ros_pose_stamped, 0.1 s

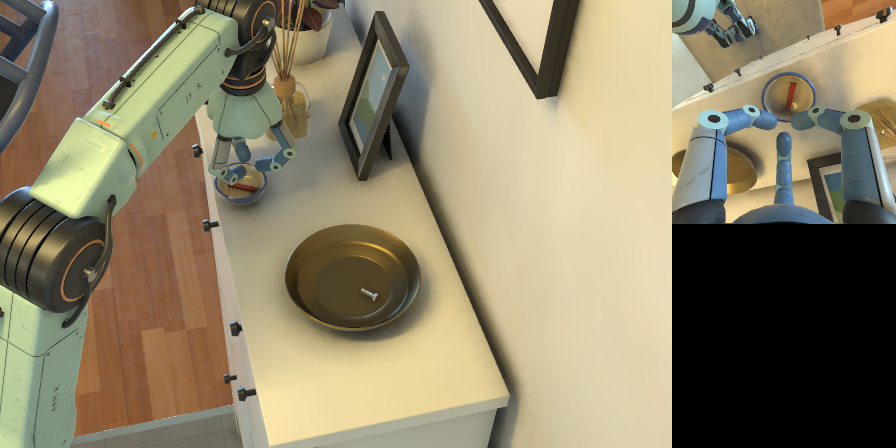R 320 300 58, 0 0 -100, 77 64 0, 18, tips 0 -17 132, 15 8 131, -14 8 132. Camera 204 -622 964, 17 65 -74, 97 -24 1
pose: {position: {x: 0.3204, y: 0.3003, z: 0.0579}, orientation: {x: 0.427, y: 0.904, z: 0.002, w: 0.000}}
gripper: {position: 0.0178}
thumb: {thumb_x: 0.0000, thumb_y: -0.0171, thumb_z: 0.1317}
index: {index_x: 0.0146, index_y: 0.0085, index_z: 0.1314}
middle: {middle_x: -0.0144, middle_y: 0.0083, middle_z: 0.1315}

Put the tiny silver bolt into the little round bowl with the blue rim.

pose: {position: {x: 0.3396, y: 0.2644, z: 0.0725}, orientation: {x: 0.427, y: 0.904, z: 0.001, w: 0.000}}
gripper: {position: 0.0163}
thumb: {thumb_x: 0.0000, thumb_y: -0.0166, thumb_z: 0.1313}
index: {index_x: 0.0130, index_y: 0.0074, index_z: 0.1313}
middle: {middle_x: -0.0128, middle_y: 0.0073, middle_z: 0.1314}
